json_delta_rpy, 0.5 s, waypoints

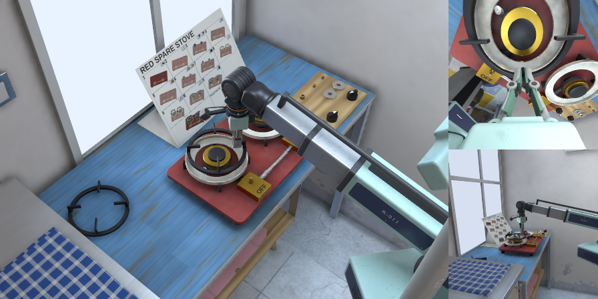R 536 453 150, 0 0 -100, 100 -5 0, 5. Base. Camera -433 630 1241, 65 -9 -75, -14 -99 0

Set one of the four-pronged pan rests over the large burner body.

{"arm": {"position": {"x": 0.2, "y": 0.0, "z": -31.7}, "rotation": {"roll": 0.5, "pitch": -0.1, "yaw": 0.5}, "grip": 0.00}, "base": {"forward": -0.2, "left": 0.1, "turn_left": 0.0}}
